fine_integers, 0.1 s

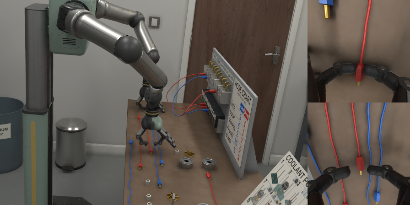R 441 -286 31, 4 -1 -100, 100 3 4, 26, tips 0 -23 129, 23 102 129, 0 21 131, -23 103 129. L 442 223 0, 6 1 -100, -100 -1 -6, 8, tips 0 15 127, 23 -93 137, 0 -10 130, -23 -91 138. Base. Camera 314 -1883 818, 7 94 -34, 99 -4 9
44116,-28626,3061,21635,22242,285,2640,0,-2290,12897,2303,10244,12922,0,2120,13061,-2303,10294,12868,44210,22341,-35,-21965,21706,-549,779,0,1532,12727,2303,-9280,13733,0,-1017,12974,-2303,-9083,13769,0,0,0

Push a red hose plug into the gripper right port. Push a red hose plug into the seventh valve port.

44466,-28468,1673,21733,22151,282,2594,0,-2344,12967,2303,10305,12891,0,2164,13114,-2303,10329,12820,43881,22451,-381,-22080,21845,-255,0,0,-114,11472,2303,-8925,13974,0,1150,11753,-2303,-8523,14118,-4,-5,-3
